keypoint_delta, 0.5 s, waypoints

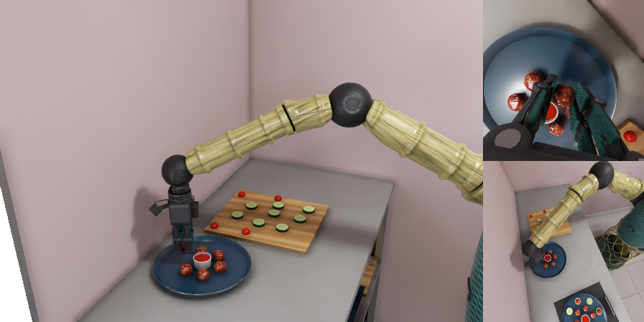R -173 789 1195, 1 100 0, 1 0 100, 30. Base. Camera 1659, 0 41 91, 100 1 0

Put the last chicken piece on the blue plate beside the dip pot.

R500529500497500505497500496 B500500500
